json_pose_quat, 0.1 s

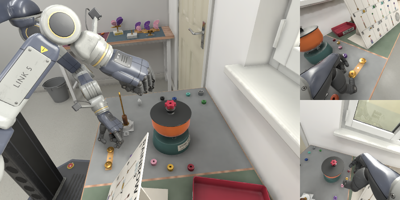R 572 -83 324, 0 34 -94, 100 0 0, 29, tips 15 17 124, 15 77 126, 6 43 74, -10 40 66, -22 39 60. L 411 -52 28, -13 -36 -92, -94 34 0, 24, tips 16 -20 106, 16 -75 108, 6 -43 74, -10 -40 66, -21 -39 59. Base. Camera 676 -497 585, -15 80 -58, 99 12 -8
{"right": {"position": [0.572, -0.083, 0.324], "rotation": [0.123, -0.696, -0.696, -0.124], "gripper": 0.029, "thumb": [0.015, 0.017, 0.124], "index": [0.015, 0.077, 0.126], "middle": [0.006, 0.043, 0.074], "ring": [-0.010, 0.040, 0.066], "little": [-0.022, 0.039, 0.060]}, "left": {"position": [0.411, -0.052, 0.028], "rotation": [0.158, 0.565, -0.802, 0.113], "gripper": 0.024, "thumb": [0.016, -0.020, 0.106], "index": [0.016, -0.075, 0.108], "middle": [0.006, -0.043, 0.074], "ring": [-0.010, -0.040, 0.066], "little": [-0.021, -0.039, 0.059]}, "base": [0.000, 0.000, 0.000]}

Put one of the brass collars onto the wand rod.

{"right": {"rotation": [0.123, -0.696, -0.696, -0.123], "index": [0.016, 0.077, 0.125]}, "left": {"position": [0.410, -0.054, 0.015], "rotation": [0.157, 0.565, -0.802, 0.113], "index": [0.016, -0.072, 0.108], "middle": [0.007, -0.044, 0.074], "little": [-0.021, -0.039, 0.060]}}
